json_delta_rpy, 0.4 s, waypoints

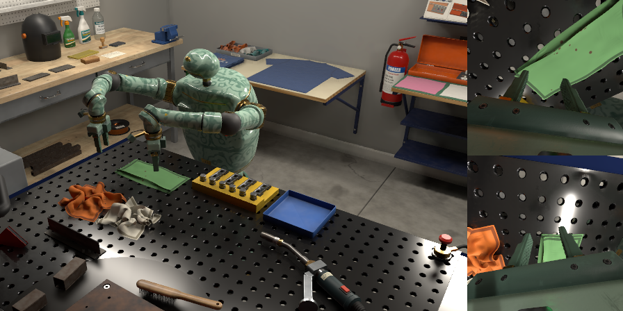R 614 -181 110, -7 -2 -100, -93 -37 7, 50. L 574 87 99, -6 -3 -100, -72 -69 6, 60. Base. Camera 1752 1324 1026, -71 -52 -47, -59 80 1

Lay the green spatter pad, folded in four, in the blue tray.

{"right": {"position": {"x": -3.3, "y": -40.7, "z": 18.3}, "rotation": {"roll": 0.9, "pitch": -4.1, "yaw": 10.7}}, "left": {"position": {"x": -17.8, "y": -28.3, "z": 4.1}, "rotation": {"roll": 1.2, "pitch": -3.3, "yaw": 20.5}, "grip": 0.55}, "base": {"forward": 0.1, "left": -0.1, "turn_left": 0.0}}
